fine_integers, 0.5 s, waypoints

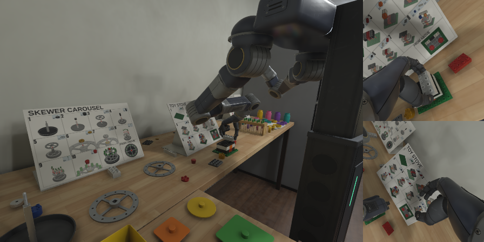R 456 -96 353, 0 0 -100, 68 74 0, 38, tips 15 20 125, 24 73 126, 6 73 126, -10 40 66, -22 39 59. L 371 -64 84, -1 -2 -100, -97 -25 1, 57, tips 14 -10 124, 23 -82 125, 6 -82 125, -10 -43 56, -22 -42 51. Base. Camera -285 678 373, 83 -52 -21, -53 -85 2
45581,-9595,35347,-11414,-29257,48,3801,1471,2021,12452,2381,7343,12563,617,7301,12550,-1024,4001,6582,-2163,3866,5917,37089,-6391,8382,24684,-19135,63,5748,1406,-964,12444,2309,-8206,12533,600,-8216,12507,-987,-4302,5569,-2188,-4216,5063,0,0,0

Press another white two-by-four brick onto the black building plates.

45587,-9595,35346,-11415,-29260,73,3815,1465,2033,12451,2382,7326,12560,615,7296,12554,-1032,4080,6492,-2092,3885,5840,37067,-6184,7562,24753,-19188,63,4253,1591,-4360,11749,2188,-6518,12329,575,-6504,12107,-999,-4328,5559,-2153,-4216,5056,4,-3,1
